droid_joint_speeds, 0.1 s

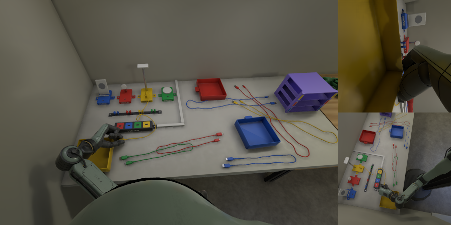R joints -36 8 109 -57 -96 5, 546 97 18, 3 -71 -70, 100 -1 6, 1, tips 15 40 148, 22 68 150, 8 52 80, -13 49 71. Torso joints 547. Base. Head -17 51. Camera 100 -22 721, 60 -18 -78, -29 -96 0

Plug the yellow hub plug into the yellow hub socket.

[0.12, -0.07, 0.27, 0.33, 0.05, -0.08, 1.00, 0.000, 0.000, 0.000, 0.000, 0.000, 0.000, 0.000, 0.000, 0.000, 0.000, 0.000, 0.000, 0.000, 0.000, 0.000, 0.00, 0.00, 0.00]
